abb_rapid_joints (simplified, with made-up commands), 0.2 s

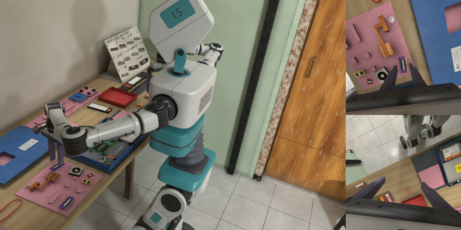R joints 96 88 -86 133 -83 97 -102, 304 -355 175, 0 0 -100, 55 83 0, 128. L joints 77 57 -88 97 -98 82 120, 472 315 44, 0 0 -100, 98 -17 0, 42. Torso joints 365. Base. Camera -409 1313 1094, 29 -81 -51, -91 -40 12
T_ROB_R: MoveAbsJ [96.1,88.4,-85.9,132.6,-82.8,97.2,-101.9], v10, fine, tool0;
T_ROB_R: g_MoveTo 128.0;
T_ROB_L: MoveAbsJ [77.1,57.1,-88.1,96.6,-98.3,81.9,120.0], v10, fine, tool0;
T_ROB_L: g_MoveTo 41.9;
Set_torso [365.2];
Set_base [0.0,0.0,0.0];

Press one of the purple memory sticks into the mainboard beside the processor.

T_ROB_L: MoveAbsJ [75.9,56.6,-88.3,95.8,-98.8,80.5,119.8], v60, fine, tool0;
Set_base [0.1,-0.1,0.0];
